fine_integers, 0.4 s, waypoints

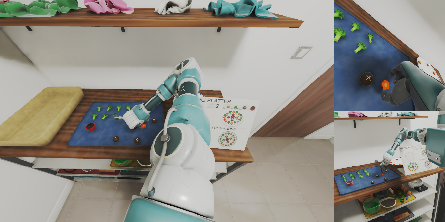R 329 -456 31, -1 -1 -100, 11 -99 1, 26, tips 15 19 124, 15 75 125, 7 43 74, -9 41 66, -21 40 59. Base. Head -76 48. Camera 71 -82 641, 16 -65 -75, -97 -24 0
32892,-45618,3113,31311,1797,-98,2558,1521,1859,12404,1511,7514,12524,664,4321,7373,-949,4060,6565,-2134,3957,5914,0,0,0,-13255,8374

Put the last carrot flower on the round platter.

32790,-45516,1666,31310,1806,-102,2576,1529,1830,12405,1514,7526,12523,663,4400,7311,-951,4065,6570,-2113,3950,5843,-1,0,0,-13250,8374
